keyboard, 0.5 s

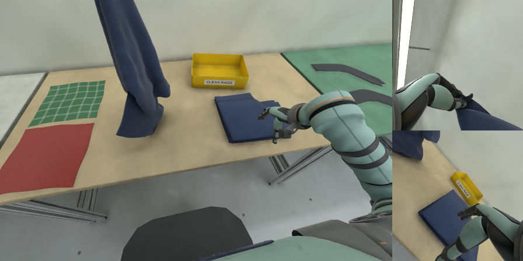R 246 396 296, 0 100 0, -20 0 98, 81, tips 13 -10 103, 18 89 104, 3 90 105. L -177 -35 441, -53 52 67, 25 85 -47, 0, tips 13 -33 106, 18 -43 106, 3 -41 106. Base. Head -12 49. Camera 535, 2 81 58, 100 -2 0

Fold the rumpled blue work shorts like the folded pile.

L> d1 r33 w13 i5 q13 j1
